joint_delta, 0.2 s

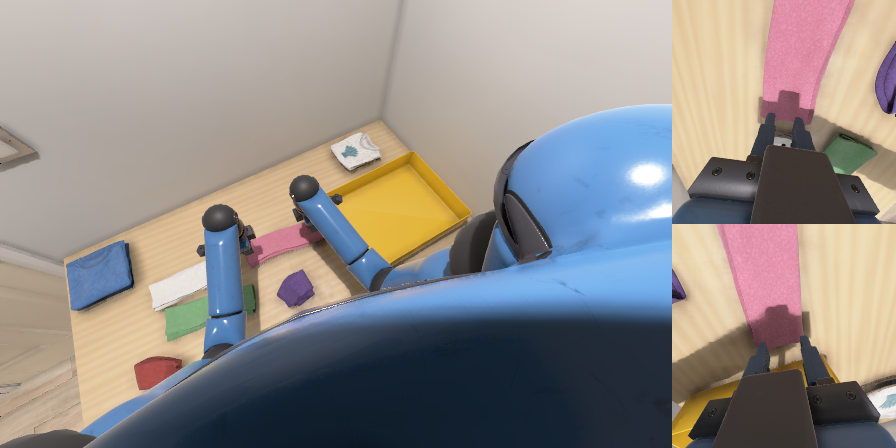R joints -15 5 102 -3 -103 -73, 472 -122 68, 9 -4 -100, 100 -3 9, 45. L joints -17 7 100 -2 -102 -74, 478 98 69, 9 0 -100, -100 2 -9, 26. Torso joints 706. Base. Camera 87 -27 831, 40 -19 -89, -43 -90 0

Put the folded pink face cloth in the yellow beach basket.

R505506468520502510505 L499517454507503498524 B500500500
